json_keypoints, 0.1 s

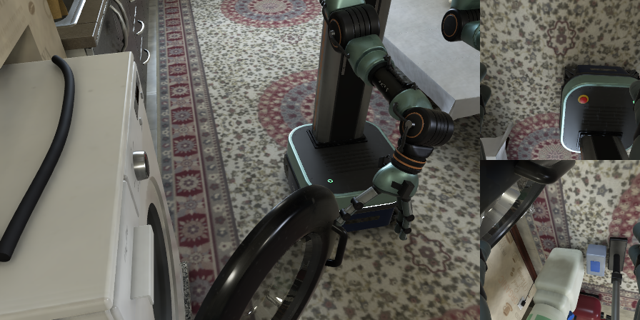R 661 -251 641, 17 -35 -92, 11 94 -33, 126, tips 0 -75 146, 12 74 147, -12 74 147. L 432 238 657, 0 0 -100, 0 -100 0, 126, tips 0 75 145, 12 -74 147, -12 -74 147. Camera 1150 -592 1303, -75 10 -66, 16 99 -4
{"right": {"points": [641.0, -209.6, 752.0, 653.0, -319.6, 665.5, 669.7, -182.8, 617.2], "thumb": [0.0, -75.0, 145.5], "index": [11.5, 73.7, 146.7], "middle": [-11.5, 73.7, 146.7]}, "left": {"points": [432.3, 237.7, 776.8, 432.1, 164.7, 656.7, 432.0, 310.8, 656.9], "thumb": [0.0, 75.2, 145.4], "index": [11.5, -74.1, 146.5], "middle": [-11.5, -74.1, 146.5]}}

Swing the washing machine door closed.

{"right": {"points": [621.6, -219.6, 747.1, 634.3, -332.5, 664.6, 649.6, -197.4, 611.3], "thumb": [0.0, -74.9, 145.6], "index": [11.5, 73.6, 146.8], "middle": [-11.5, 73.6, 146.8]}, "left": {"points": [431.9, 237.6, 776.8, 431.8, 164.7, 656.8, 431.8, 310.8, 656.9]}}
